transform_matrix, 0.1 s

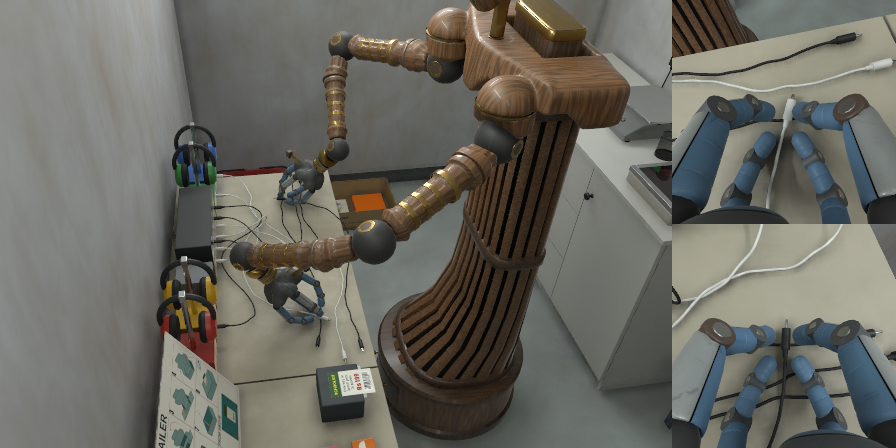R 630 -289 35, 67 -15 -73, -66 -57 -48, 34, tips 0 -27 179, 27 0 179, 0 27 179, -27 0 179. L 595 307 36, -67 15 -72, -34 81 48, 34, tips 0 26 178, 27 0 178, 0 -27 179, -27 0 179. Base. Camera 724 1539 1381, -12 -76 -63, -99 15 1
right matrix: 0.343 -0.662 0.666 0.630 -0.806 -0.572 -0.154 -0.289 0.483 -0.484 -0.730 0.035; gripper: 0.034; thumb: 0.000 -0.027 0.179; index: 0.027 0.000 0.179; middle: 0.000 0.027 0.179; ring: -0.027 0.000 0.179
left matrix: -0.655 -0.343 -0.674 0.595 -0.574 0.805 0.148 0.307 0.492 0.484 -0.724 0.036; gripper: 0.034; thumb: 0.000 0.026 0.178; index: 0.027 0.000 0.178; middle: 0.000 -0.027 0.179; ring: -0.027 0.000 0.179
base: 0.000 0.000 0.000

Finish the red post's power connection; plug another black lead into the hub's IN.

right matrix: 0.337 -0.656 0.675 0.629 -0.806 -0.571 -0.153 -0.289 0.486 -0.493 -0.721 0.036
left matrix: -0.651 -0.340 -0.679 0.595 -0.577 0.803 0.151 0.308 0.494 0.490 -0.718 0.036; thumb: 0.000 0.027 0.178
